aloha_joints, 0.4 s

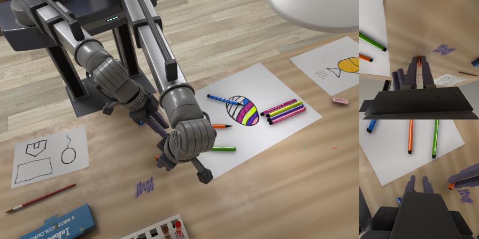R joints -11 67 111 19 -73 -50, 673 25 36, 23 36 -90, 85 -53 0, 21. L joints -11 206 211 14 -110 -144, 761 -25 35, -39 -16 -91, 38 -92 0, 12. Torso joints 502. Camera 1062 -120 641, -53 27 -80, 49 87 -3
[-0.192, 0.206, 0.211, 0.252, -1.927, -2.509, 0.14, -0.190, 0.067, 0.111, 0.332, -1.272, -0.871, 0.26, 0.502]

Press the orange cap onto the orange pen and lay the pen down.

[-0.050, 0.204, 0.209, 0.285, -1.902, -2.413, 0.00, -0.320, 0.091, 0.133, 0.296, -1.245, -0.753, 0.26, 0.503]
